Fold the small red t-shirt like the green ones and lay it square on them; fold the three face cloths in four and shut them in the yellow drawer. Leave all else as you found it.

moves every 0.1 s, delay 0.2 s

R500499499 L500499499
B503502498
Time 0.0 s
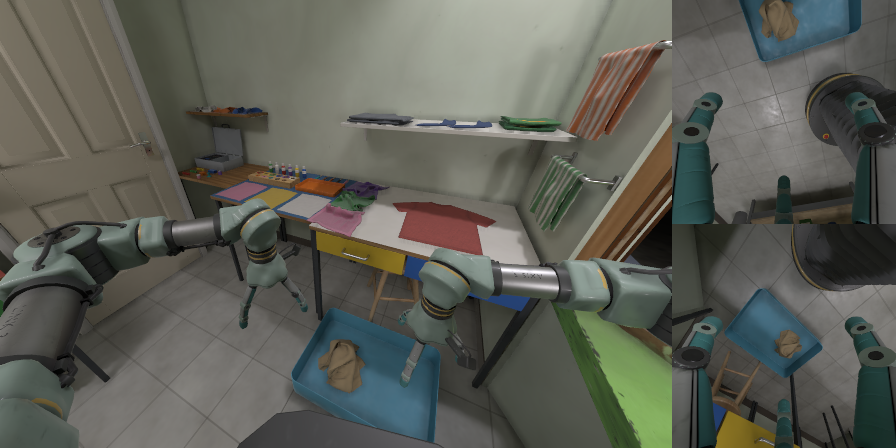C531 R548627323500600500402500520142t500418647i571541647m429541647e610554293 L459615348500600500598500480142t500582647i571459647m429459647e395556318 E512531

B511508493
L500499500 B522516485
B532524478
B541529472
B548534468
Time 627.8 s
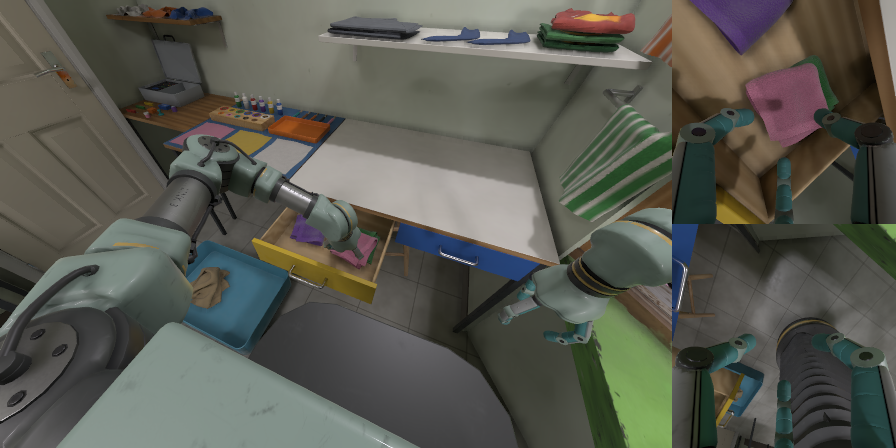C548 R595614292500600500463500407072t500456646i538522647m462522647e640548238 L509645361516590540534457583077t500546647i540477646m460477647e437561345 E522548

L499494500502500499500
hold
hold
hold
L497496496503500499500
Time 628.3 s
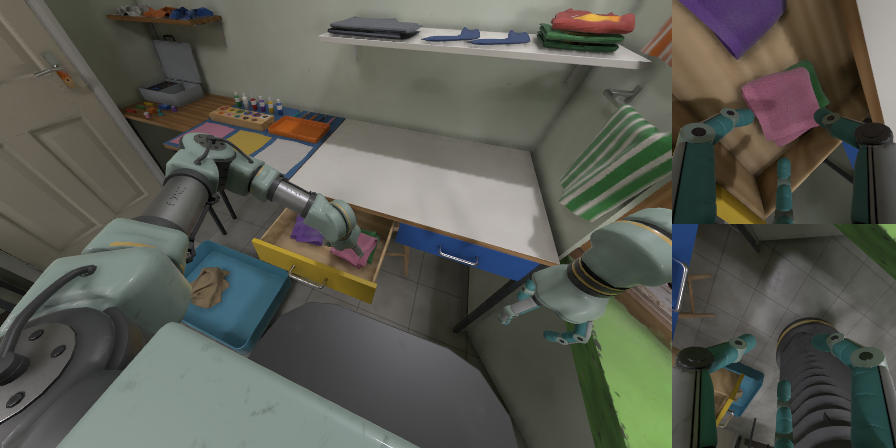C548 R595614292500600500463500407072t500456646i538522647m462522647e640548238 L509643361518588543534453582077t500546647i540477646m460477647e436560345 E522548

L495492492506500497500
L491488487510500496500
L489486484513500495500
L487487481515500494500
L486489480515500494500
L485493478515500494500
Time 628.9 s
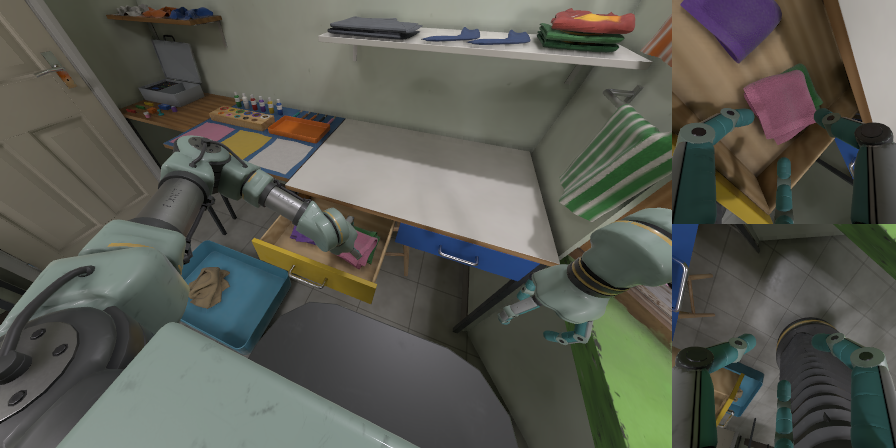C548 R595614292500600500463500407072t500456646i538522647m462522647e640548238 L507639358521582553532443576077t500546647i540477646m460477647e432561344 E522548

L483496477514500494500
L482498476514500494500
L483498477514500494500
L484499479514500494500
L486499482512500495500
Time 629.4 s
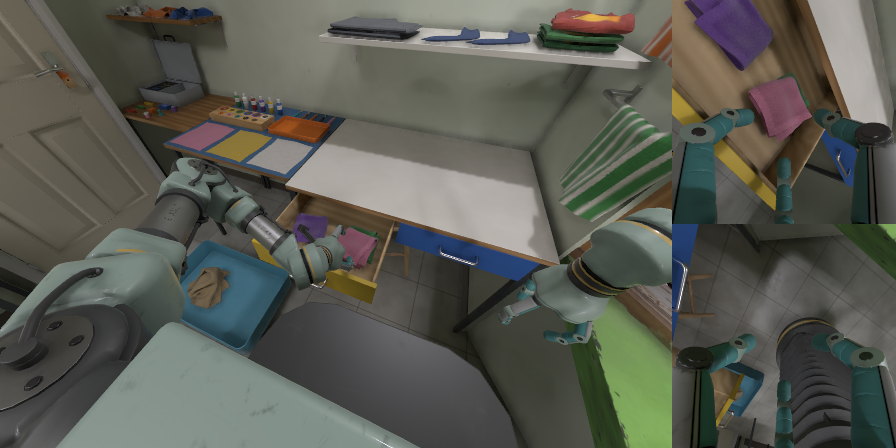C548 R595614292500600500463500407072t500456646i538522647m462522647e640548238 L500636349528566570525425561077t500546647i540477646m460477647e426572340 E522548

L490498486509500496500e494519491
L493498490506500497500
L496499494
hold
hold
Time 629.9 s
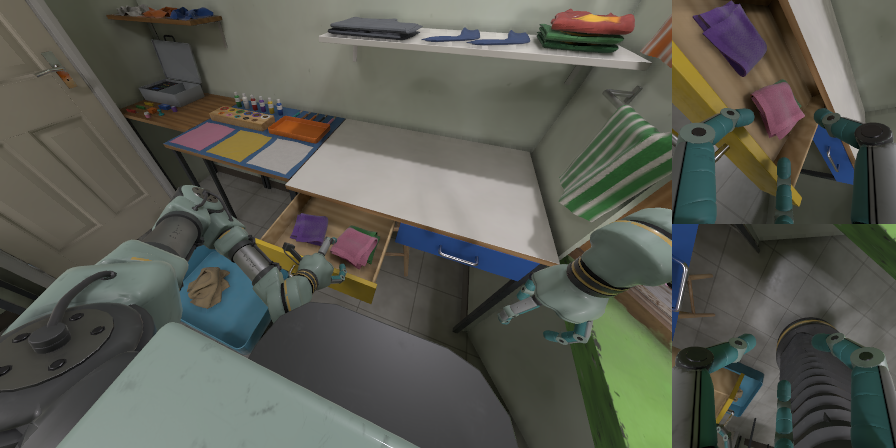C548 R595614293500600500463500407072t500456646i538522647m462522647e640548238 L495635342533551580519414547077t500546647i540477646m460477647e422584335 E522548

hold
L498498505499500501500t500496500i496502500m504502500
L495498511497500502500t500488500i490506500m510506500
L492498520495500503500t500488500i490506500m510506500
L490498525493500503500t500487500i490506500m510506500
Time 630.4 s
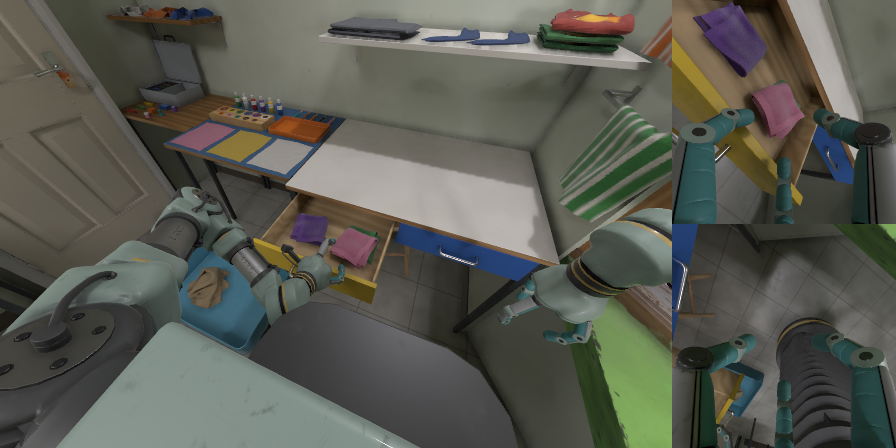C548 R595614293500600500463500407072t500456646i538522647m462522647e640548238 L494635342533551580519414547073t500545647i539477646m462478647e422585335 E522548

L489497528493500503500t500494500i496502500m504503500e481466503
L489497528492500503500t500496500i496502500m504503500e479469500
L489497528492500503500t500497499i497502499m503502499
L489497528492500503500t500492497i491506497m510505497
L488500527493499503500t500498499i498501499m502501499e486479497
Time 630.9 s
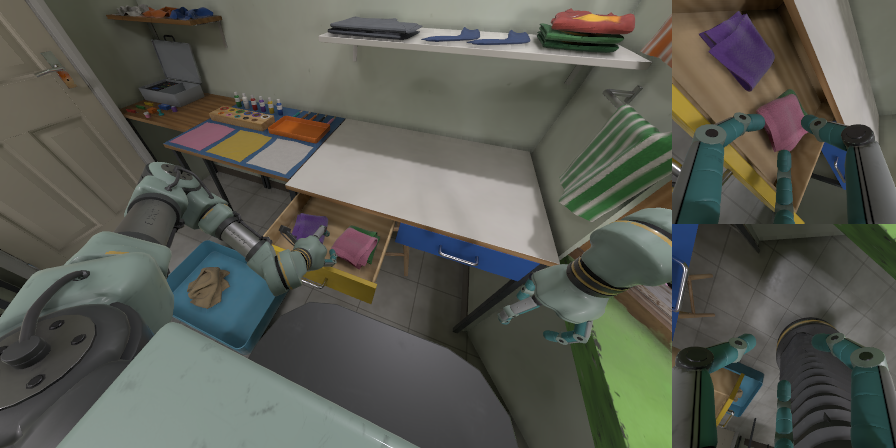C548 R595614292500600500463500407072t500456646i538522647m462522647e640548238 L489635354530561574523420556048t500531647i528483646m472484647e415571337 E522548

L488503527493499502500t500502501i500500501m499499501e485488494
L487505526494499502500e486492494
L486507525494498502500
L486508524495498502500
L486509524495498502500
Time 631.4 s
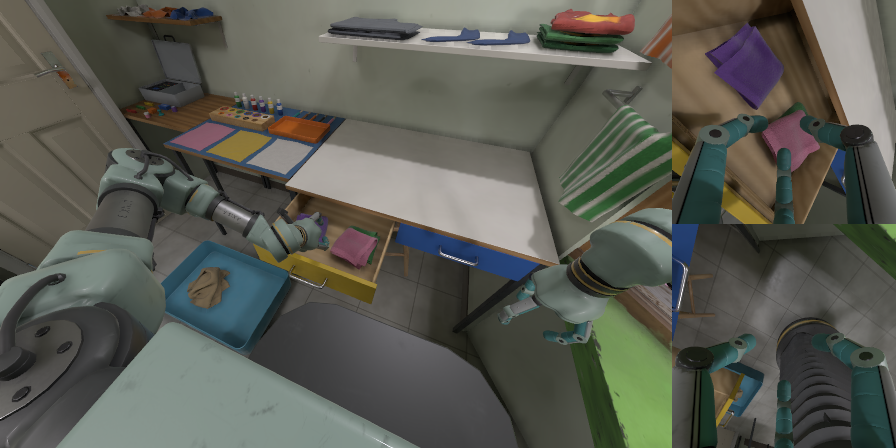C548 R595614292500600500463500407072t500456646i538522647m462522647e640548238 L484637367527569567526428565043t500530647i526485646m474485646e408562335 E522548

L486509525495498502500
L486509525494498502500
L486509525494498502500
L486509524495498502500e502500501
L487511522495498502500e502503501
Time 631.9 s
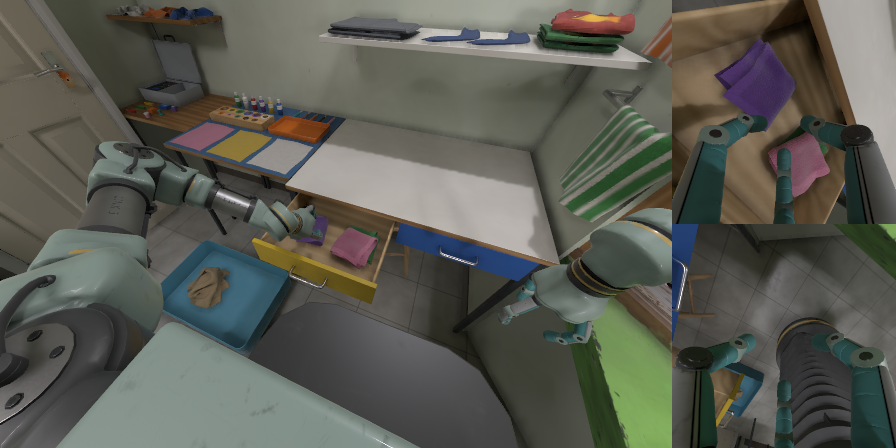C548 R595614292500600500463500407072t500456646i538522647m462522647e640548238 L477642378522576561526435572044t500530647i526485646m474485647e406559334 E522548

L488512520495498502500e504503502
L490517516496498502500
L493521512498498501500
L495523508499498501500
L496520506499498500500
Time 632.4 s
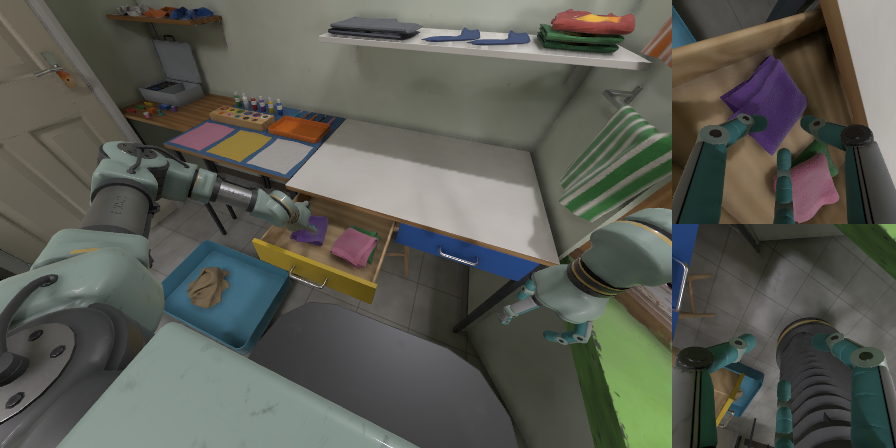C548 R595614292500600500463500407072t500456646i538522647m462522647e640548238 L472647387518581556525441577044t500530647i526485646m474485647e407559335 E522548

L497515503499498500500
L498510501
L499504500
L499501500
hold
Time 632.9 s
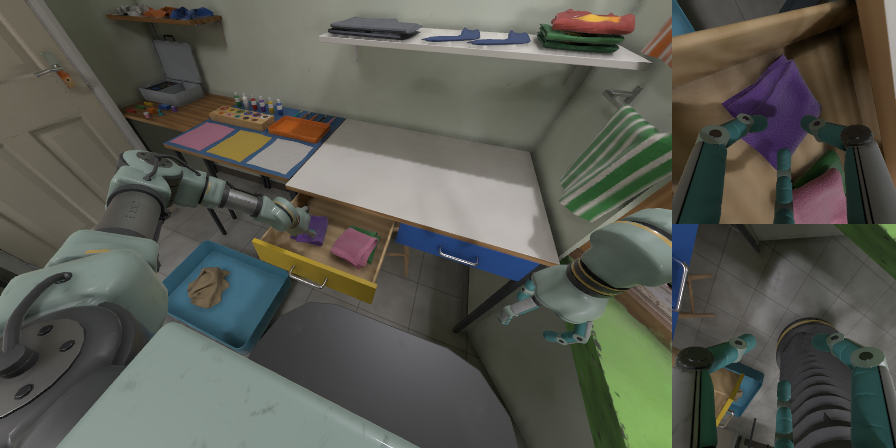C548 R595614292500600500463500407072t500456646i538522647m462522647e640548238 L470657390516582555523443579044t500530647i526485646m474485647e410564336 E522548

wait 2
L500501499
L500503499
L500506499
L500508499
L500510499
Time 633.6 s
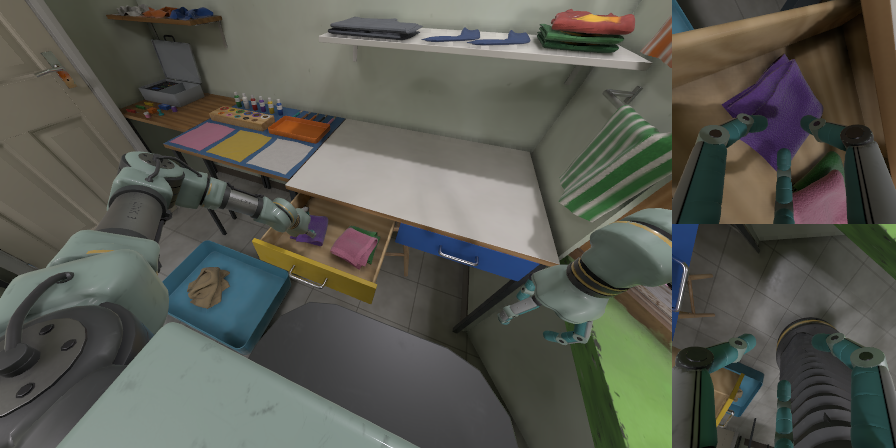C548 R595614292500600500463500407072t500456646i538522647m462522647e640548238 L470658390516582555523443579044t500530647i526485646m474485647e411565336 E522548

L500510499
L500509499
L500507499
L500505499
L500503499
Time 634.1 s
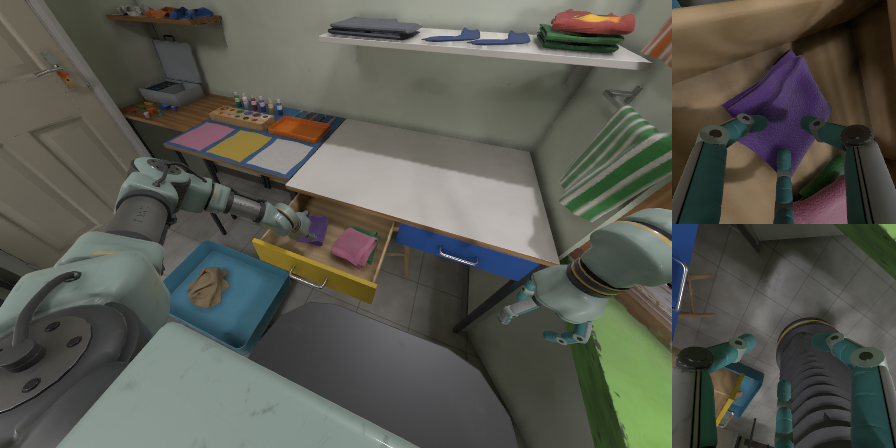C548 R595614292500600500463500407072t500456646i538522647m462522647e640548238 L470663390516582555523443579044t500530647i526485646m474485647e412568336 E522548

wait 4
Li500499500
hold
hold
L501499501
L502500503
L503500505501501500500
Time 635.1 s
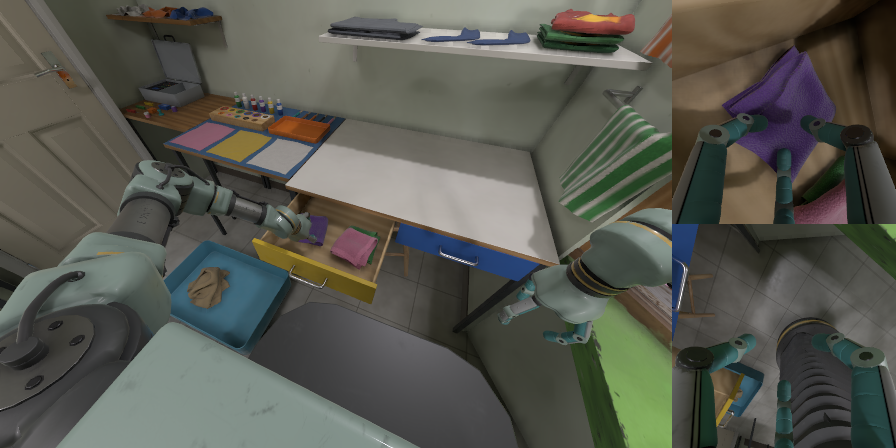C548 R595614292500600500463500407072t500456646i538522647m462522647e640548238 L470664390516582555523443579044t500530647i526485646m474485647e413569336 E522548

L503499507
L503499508502502500500
L504498509502502499500m501500500
L504499508502502499500
L504499508502502499500i500499501
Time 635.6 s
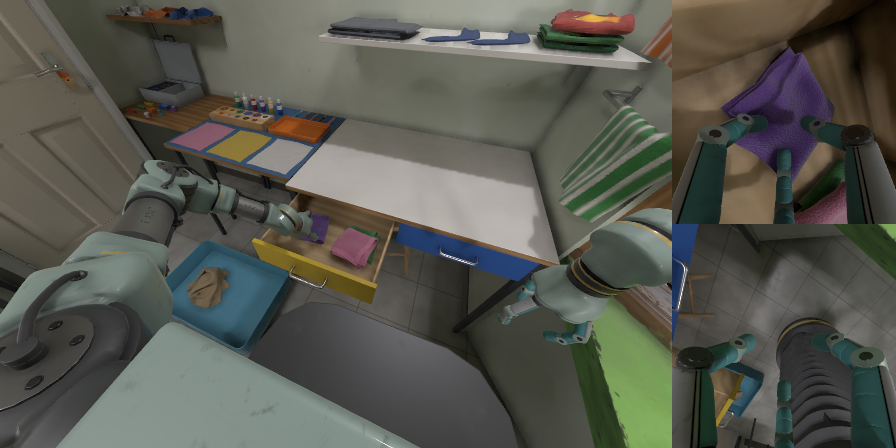C548 R595614292500600500463500407072t500456646i538522647m462522647e640548238 L472665393517581556525442577044t500530647i526485646m474485647e414570337 E522548

L504499507502502499500
L503499508502502499500
L503499507501502500500m499500500
L503499506501502500500
L502499504i500501500
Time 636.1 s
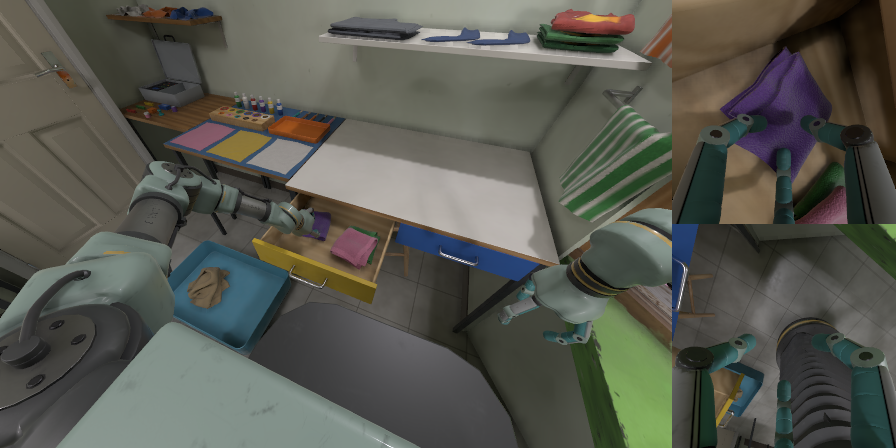C548 R595614292500600500463500407072t500456646i538522647m462522647e640548238 L474665397520579558526439575044t500530647i526484647m475485647e416570337 E522548

L501499503
L501499501
hold
hold
hold
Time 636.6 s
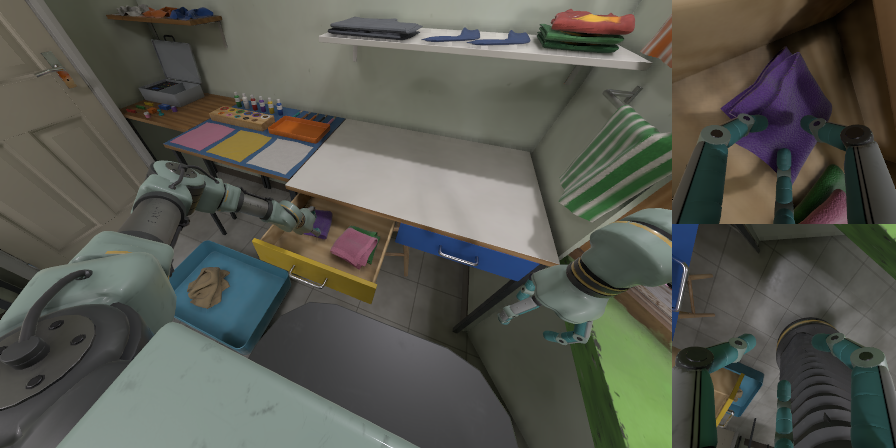C548 R595614292500600500463500407072t500456646i538522647m462522647e640548238 L475665399521579558527439574044t500530647i526485647m474485646e417571338 E522548

L500499501501501499500i501499499
L501499504
L502499506501502500500
L504499508501502500500
L505499509502502499500
L505498510502502499500
L505499509i500500501
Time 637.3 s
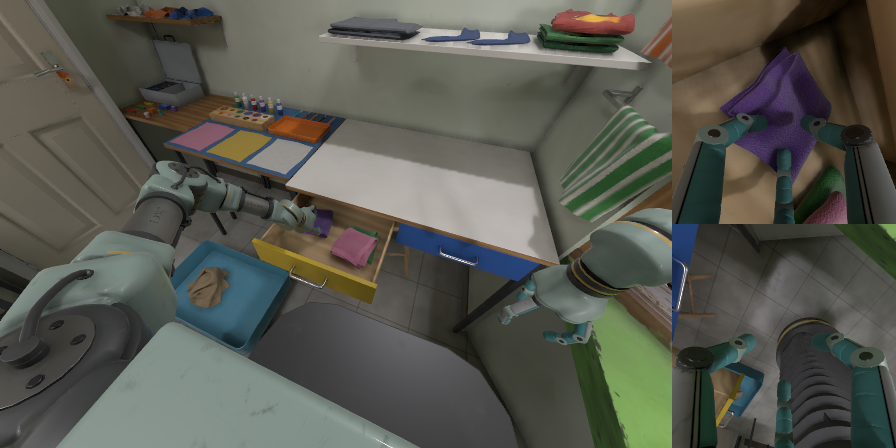C548 R595614292500600500463500407072t500456646i538522647m462522647e640548238 L475665401522578558529438573044t500530647i526485646m474485647e419571338 E522548

L504498509501502500500
L504499509502502499500
L504498509502502499500
L504499508
L503499507501502500500
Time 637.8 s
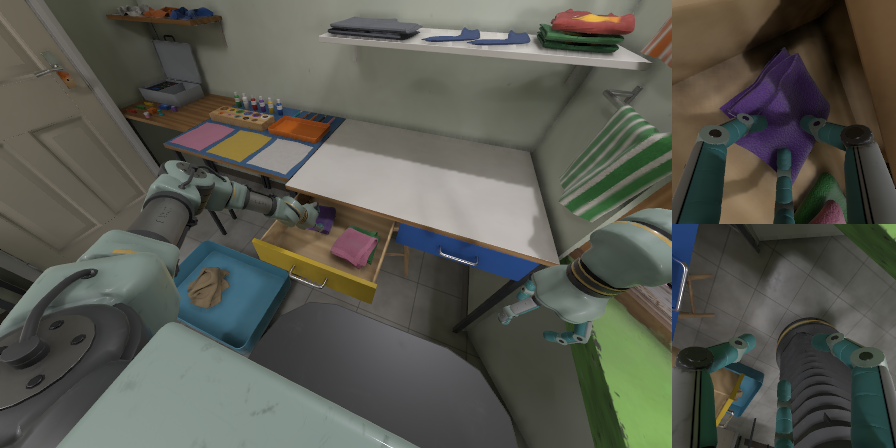C548 R595614292500600500463500407072t500456646i538522647m462522647e640548238 L478664406525577559530436571044t500530647i526485647m474485647e421571339 E522548

L502499505
L501499503501501500500
hold
L500499500i500499500
hold
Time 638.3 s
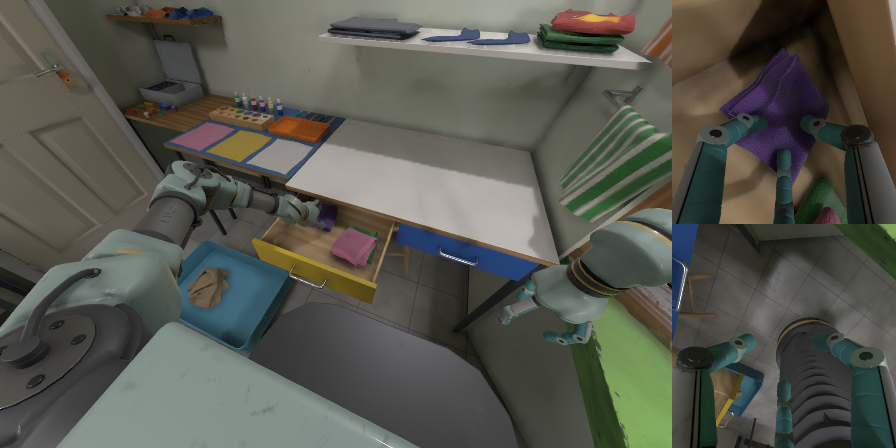C548 R595614292500600500463500407072t500456646i538522647m462522647e640548238 L479664409527576560531435569044t500530647i526485647m474485647e424572340 E522548

hold
L499494498m499499500
L499488497
L499481494499500500500
L499478490497500501500m501500500
L500476486496500502500i500501500
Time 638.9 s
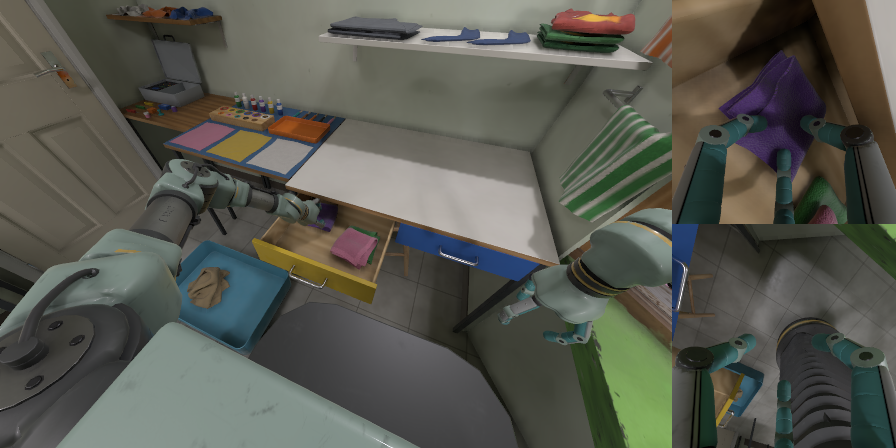C548 R595614292500600500463500407072t500456646i538522647m462522647e640548238 L479662409527576560531434569045t500530647i526484647m473485647e423571340 E522548

L501477484495500502500m501501500e495480502
L502478482494500503500e495483501
L502481481493500503500e495486500
L506483481493500503500e500485501
L509487480493500503500e503491502
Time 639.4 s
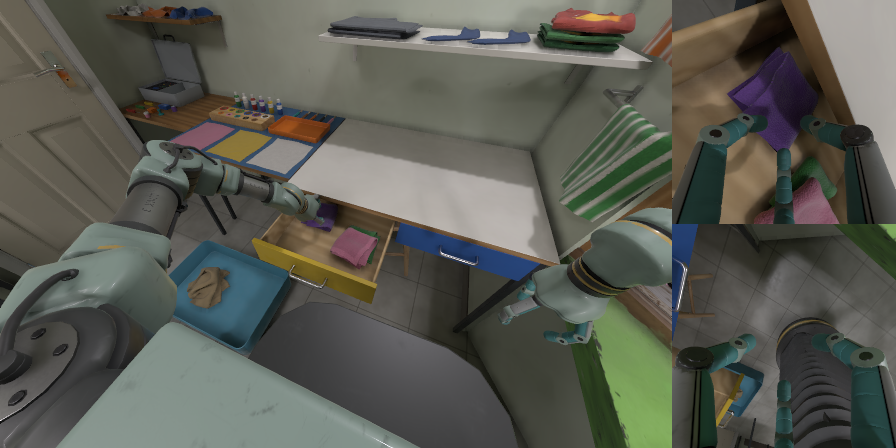C548 R595614292500600500463500407072t500456646i538522647m462522647e640548238 L479652402524580554533441573044t500530647i526485647m474485646e419561340 E522548

L513491479493501503500e507496503
L515494478493501503500e510497504
L515494478493501503500e513494505
L515494478493500503500
L515495477493500503500
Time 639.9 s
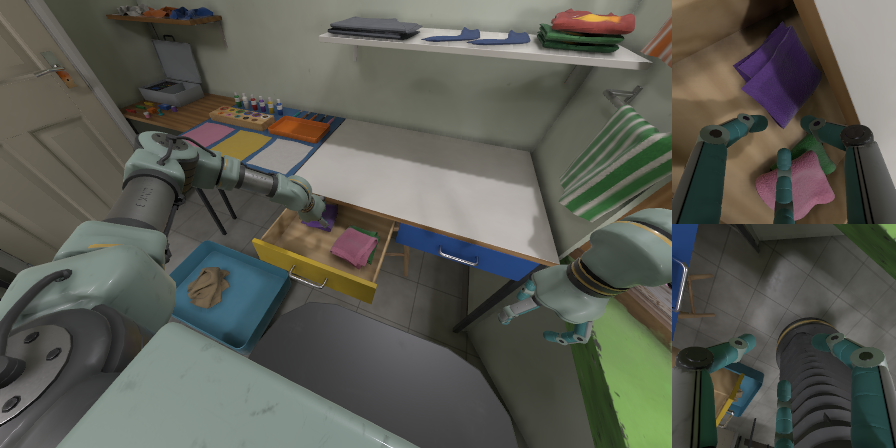C548 R595614292500600500463500407072t500456646i538522647m462522647e640548238 L484648393521587545536451579044t500530647i526485647m474485646e419557340 E522548

L515495478493500503500
L516495478493501503500
L515495479493501504500
L516496479494501503500
L517498479494500503500
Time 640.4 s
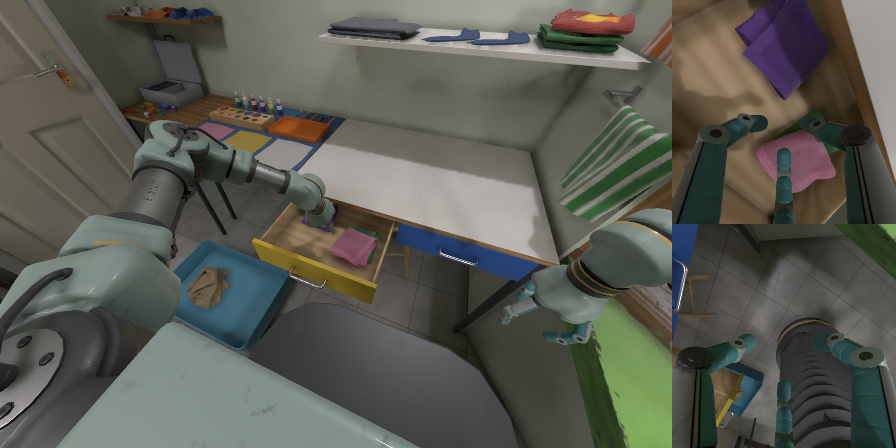C548 R595614292500600500463500407072t500456646i538522647m462522647e640548238 L491647383517592535539461584044t500530647i526485647m474485646e425554343 E522548

L518501479494500503500
L518502481495500503500
L516502484495500502500
L514502486496500502500
L510501489497500501500
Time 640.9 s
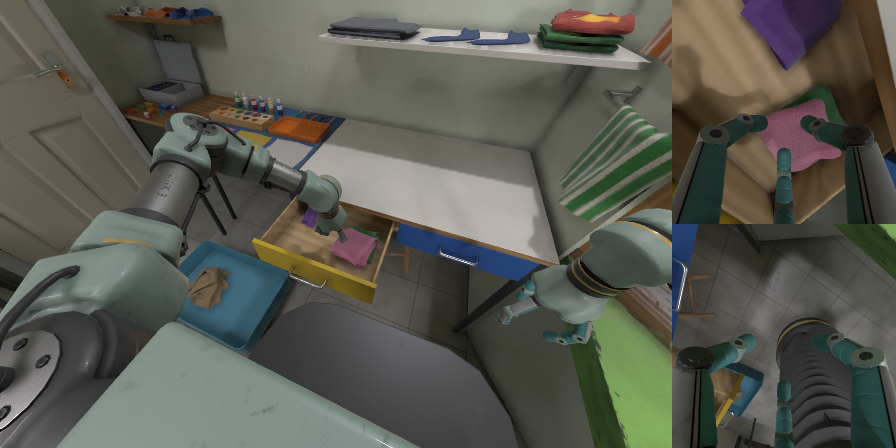C548 R595614292500600500463500407072t500456646i538522647m462522647e640548238 L499647374512596526541471586044t500530647i526485647m474485646e434551345 E522548

L507501491498500501500
L503500495
hold
hold
hold
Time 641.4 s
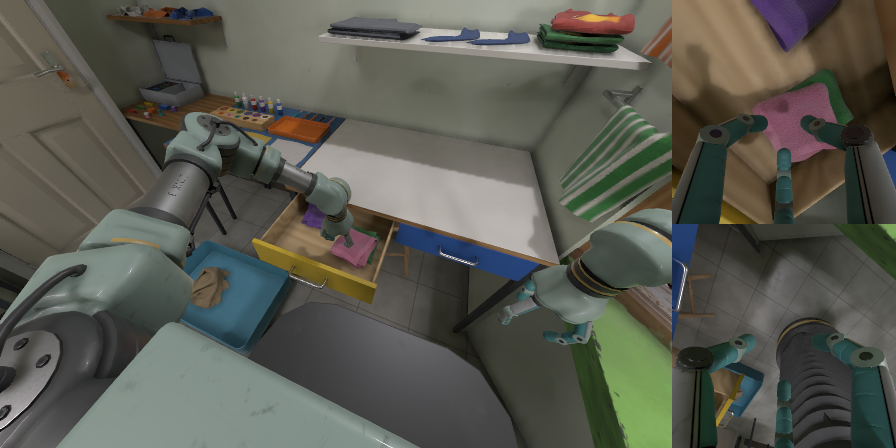C548 R595614292500600500463500407072t500456646i538522647m462522647e640548238 L503648370510597523541475588044t500530647i526485647m474485646e440551346 E522548

Lt500514501
Lt500518502
Lt500518501
Lt500518500
Lt500518499
Lt500518498
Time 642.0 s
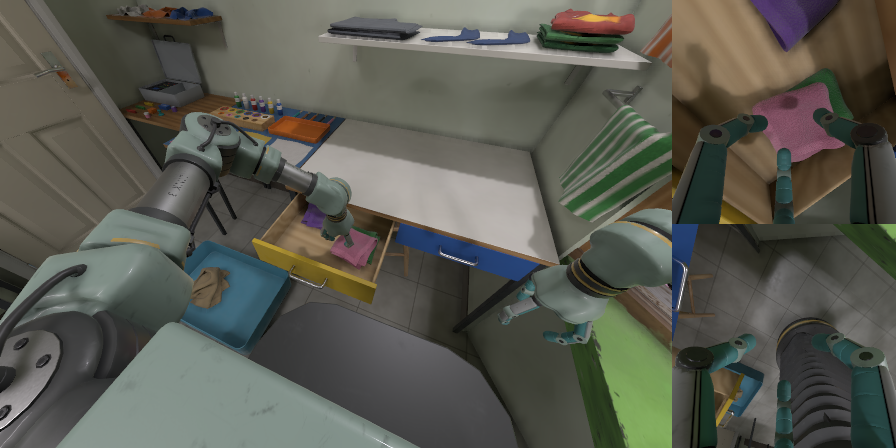C548 R595614292500600500463500407072t500456646i538522647m462522647e640548238 L503648370510597522541475588056t500548649i526485647m474485646e440551346 E522548

Lt500518497
Lt500518495
Lt500514496
Lt500511497
hold
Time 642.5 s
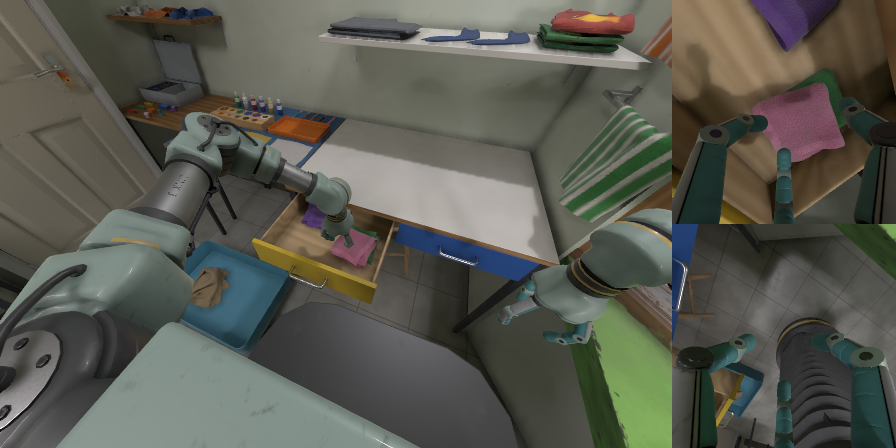C548 R595614292500600500463500407072t500456646i538522647m462522647e640548238 L503648370510597522541475588074t500576645i526485647m474485646e440551346 E522548

Lt500505499
Lt500505499
Lt500505499
L500502499500501500500t500505498
L500506498500503500500t500505498
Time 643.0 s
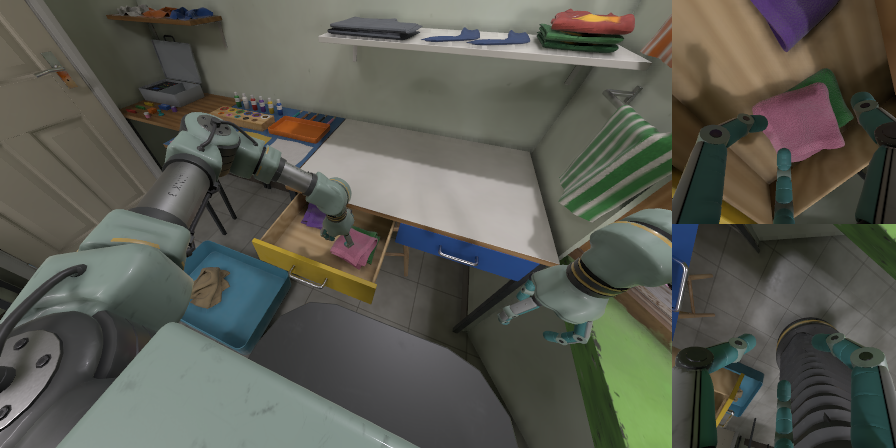C548 R595614292500600500463500407072t500456646i538522647m462522647e640548238 L503648370510597522541475588081t500586642i526485647m474485646e440551346 E522548

L501511497500505500500t500505498
L501514497500506500500t500504499
L502514498500505500500t500504499
L501512498500505500500t500504498
L501509498t500505497
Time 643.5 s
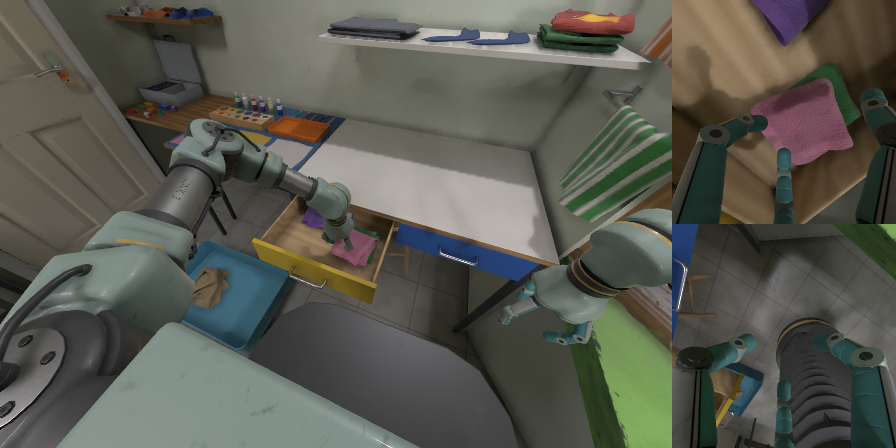C548 R595614292500600500463500407072t500456646i538522647m462522647e640548238 L504653370511597522547476585086t500594640i526485647m474485646e440554346 E522548

L500505498500503500500t500505497
L500502499
Lt500503499
Lt500503499
Lt500503498
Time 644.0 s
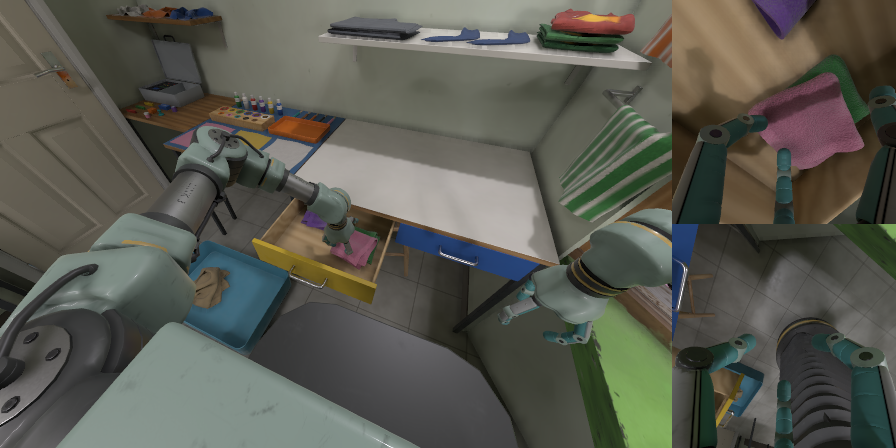C548 R595614292500600500463500407072t500456646i538522647m462522647e640548238 L504656369512597521551476583091t500600636i526485647m474485646e441558345 E522548

Lt500505496
L499499499t500506496
L499501499t500503498
L499504499t500502498
L499507499t500501499
L500508499t500503498
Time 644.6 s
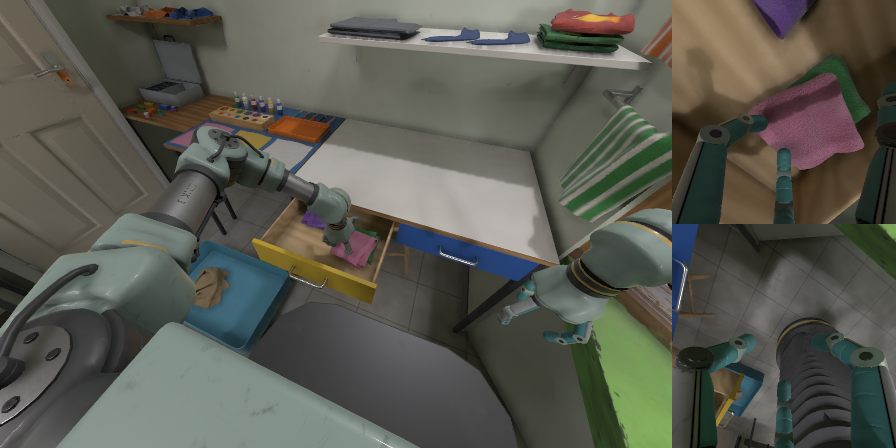C548 R595614292500600500463500407072t500456646i538522647m462522647e640548238 L504656369512597521551476583095t500608632i526485647m474485646e441558345 E522548

L500509499t500501499
L500510499t500501499
L499510499t500499500
L499510499t500501499
L499509499
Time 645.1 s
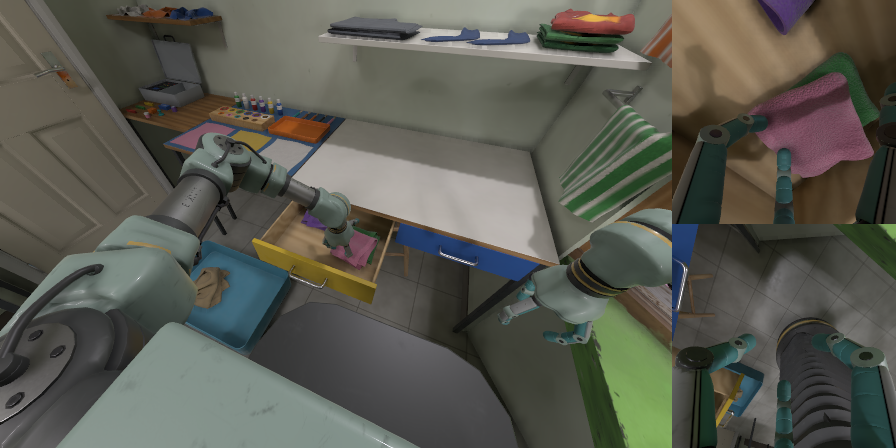C548 R595614292500600500463500407072t500456646i538522647m462522647e640548238 L504661369512597521551476583096t500609630i526485647m474485646e442561345 E522548

L499508499t500500501
L499505499t500500501
L499503499
L499502499
Lt500499500
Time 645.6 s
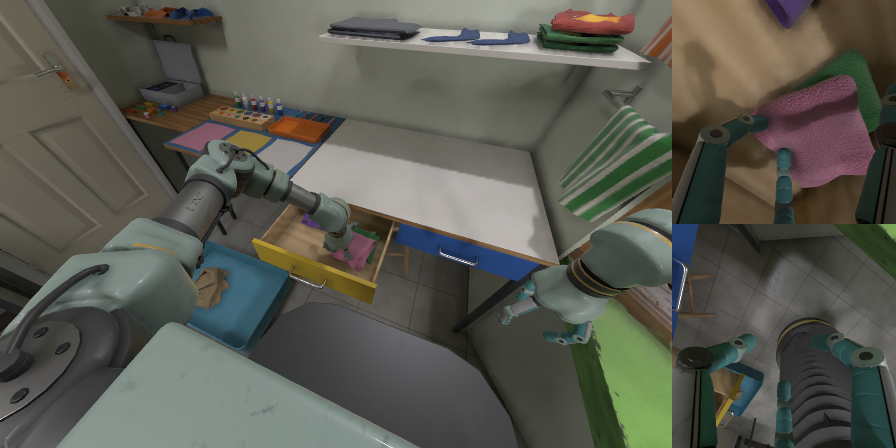C548 R595614292500600500463500407072t500456646i538522647m462522647e640548238 L504665369512597521551476583096t500610630i525486646m475486646e443564345 E522548

hold
Lt500501500
Lt500501500
hold
L497500500t500499501
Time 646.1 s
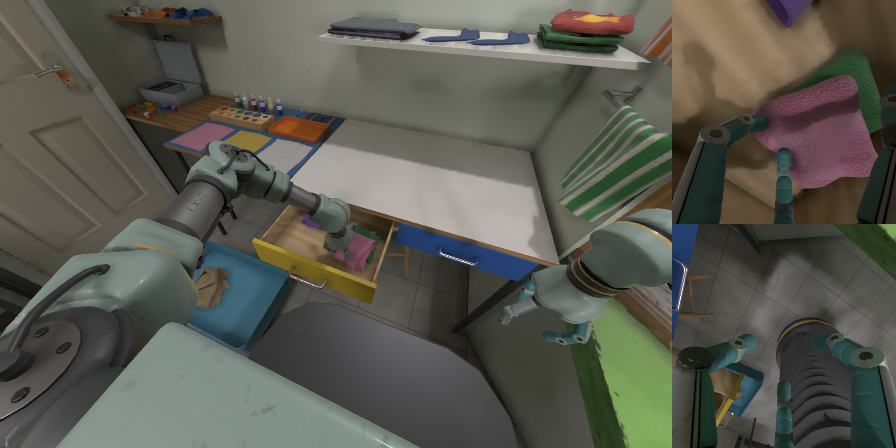C548 R595614292500600500463500407072t500456646i538522647m462522647e640548238 L504665369512597521551476583095t500609630i525486646m475486646e443564345 E522548

L495500501500499500500
L492500502
L490500503500498500500
L488500503
L488500503500498500500
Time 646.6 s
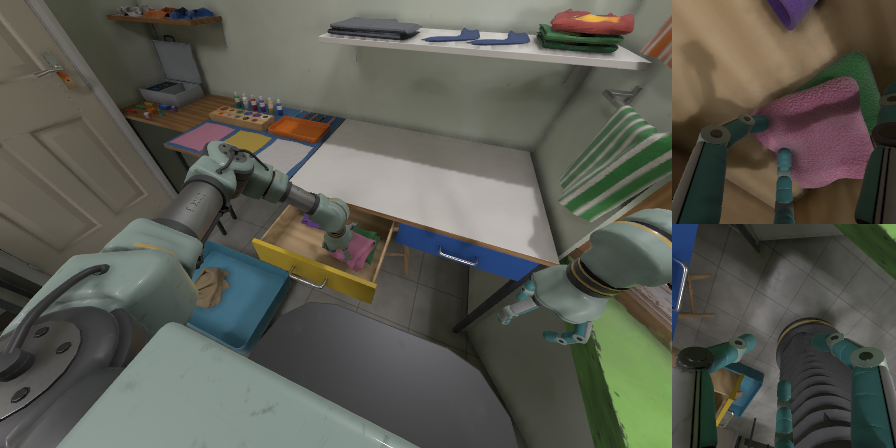C548 R595614292500600500463500407072t500456646i538522647m462522647e640548238 L503665370512597521550476583095t500609631i525486646m474486646e442564345 E522548

L489500503
L489500503t500501499
L489499503501499500500e490506498
L489499503501498500500e488508497
L490499502
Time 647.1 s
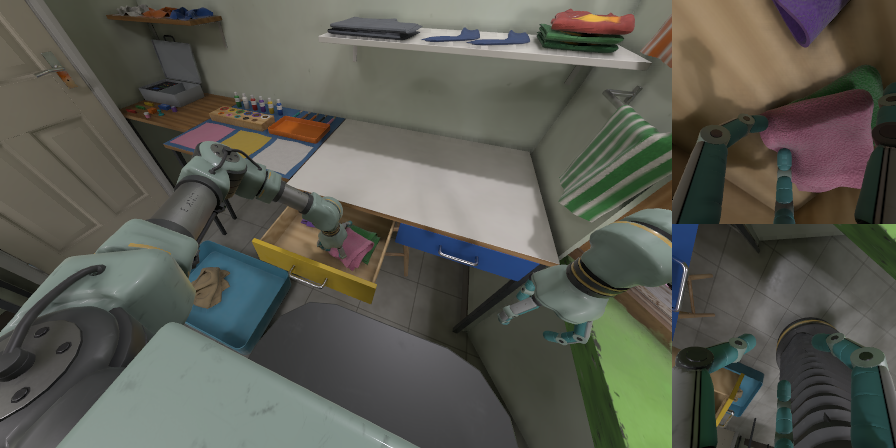C548 R595614292500600500463500407072t500456646i538522647m462522647e640548238 L499666371512597521548476584096t500609631i525486646m474486646e439564344 E522548

L492498502
L494499502500499500500
L496499501
hold
hold
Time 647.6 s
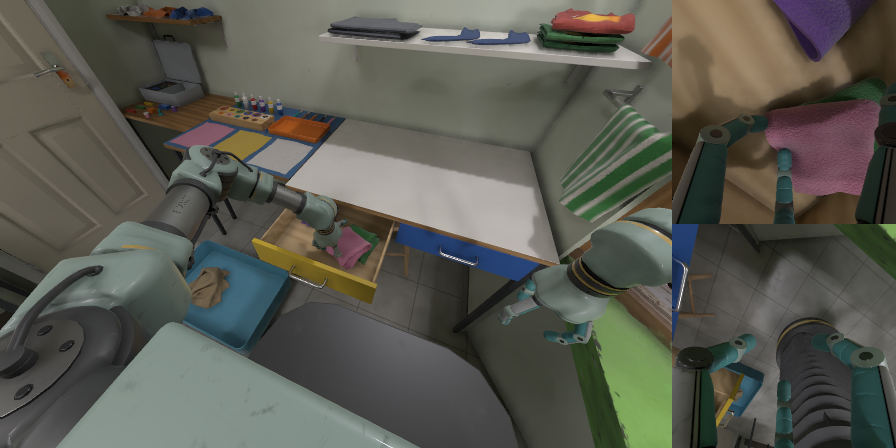C548 R595614292500600500463500407072t500456646i538522647m462522647e640548238 L495666373511597522547476585097t500610630i525486646m474486647e434566344 E522548

L499499499
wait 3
L499496499
L499493499
L499490500
L499488500
L499487500
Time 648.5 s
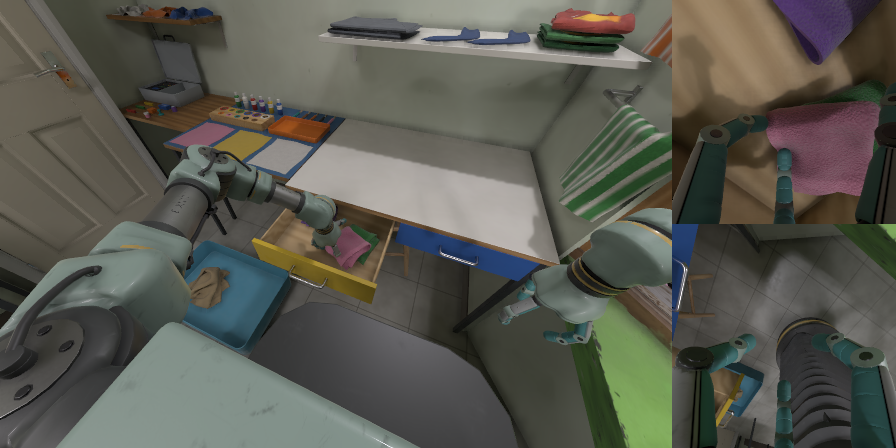C548 R595614292500600500463500407072t500456646i538522647m462522647e640548238 L494665373511597522546476585097t500610630i526486646m474486647e433565343 E522548

L499488499
L499491499
L500494499
L500496499
hold
